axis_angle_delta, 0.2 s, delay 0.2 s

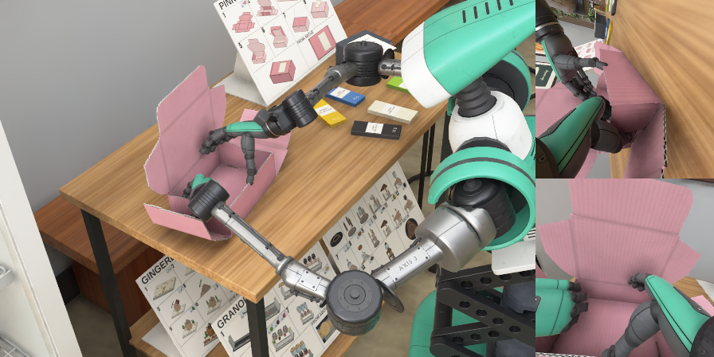R 663 57 81, 35 36 -87, 88 -45 16, 96, tips 17 -22 117, 21 116 118, 4 116 120, -12 116 116, -28 113 96. L 705 166 28, 62 -15 -77, 20 98 -3, 0, tips 14 -38 124, 21 -53 125, 4 -52 125, -12 -51 121, -27 -50 110. Base. Camera 213 1254 1040, 22 -75 -62, -97 -24 -6

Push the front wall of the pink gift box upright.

right position: 0.3 -0.1 -0.5; rotation: -0.51 -0.47 -0.73 0.9; thumb: 0.0 0.5 0.1; index: 0.0 0.0 0.1; middle: 0.0 -0.1 -0.1; ring: 0.0 0.0 0.0; little: 0.0 0.0 0.0
left position: 0.0 0.1 -0.3; rotation: -0.46 -0.88 -0.05 0.5; thumb: 0.4 -0.9 -0.3; index: -0.1 0.4 -0.2; middle: 0.0 0.2 -0.1; ring: 0.0 0.0 -0.1; little: 0.0 0.0 0.0
base: 0.0 0.0 0.0
